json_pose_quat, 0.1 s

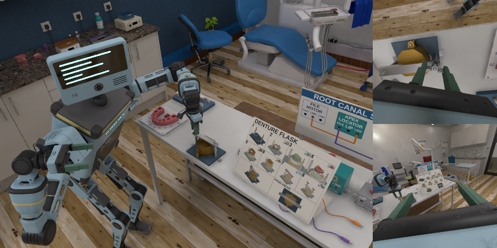R 325 -369 1274, 87 48 -7, 48 -86 13, 110. L 499 208 974, 0 0 -100, -69 72 0, 39. Base. Camera 987 -943 1969, -34 72 -61, 93 35 -9
{"right": {"position": [0.325, -0.369, 1.274], "rotation": [0.124, -0.695, -0.229, -0.671], "gripper": 0.110}, "left": {"position": [0.499, 0.208, 0.974], "rotation": [0.001, -0.374, 0.927, 0.001], "gripper": 0.039}, "base": [0.000, 0.000, 0.000]}

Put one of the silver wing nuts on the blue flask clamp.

{"right": {"position": [0.326, -0.369, 1.274]}, "left": {"position": [0.500, 0.208, 0.973], "rotation": [0.001, -0.375, 0.927, 0.001], "gripper": 0.029}}
